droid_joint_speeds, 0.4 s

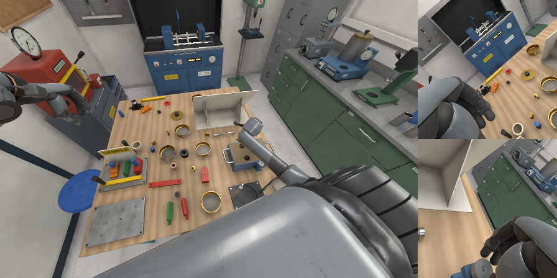R joints -1 33 -13 89 -4 -70 78, 505 -462 961, 0 1 -100, 52 -86 0, 33, tips 17 23 123, 26 73 125, 6 72 124, -13 40 67. L joints 38 74 -21 129 67 -80 41, 545 216 1346, 1 0 -100, -97 26 -1, 26, tips 16 -25 124, 25 -68 124, 6 -68 125, -13 -40 67. Torso joints 902. Base. Head -22 54. Camera 116 -28 1647, 54 -22 -81, -38 -92 0

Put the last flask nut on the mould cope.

[-0.20, 0.87, -0.29, 0.16, 1.31, 1.30, -1.63, 0.64, 0.001, -0.004, -0.001, 0.000, 0.000, 0.000, 0.000, 0.000, 0.000, 0.000, 0.000, 0.000, -0.01, 0.00, 0.00, 0.01, 0.00, 0.00, 0.00, 0.72, 0.000, 0.000, 0.000, 0.000, 0.000, 0.000, 0.000, 0.000, 0.000, 0.000, 0.000, 0.000, 0.002, 0.000, 0.000, 0.000, 0.00, 0.00]
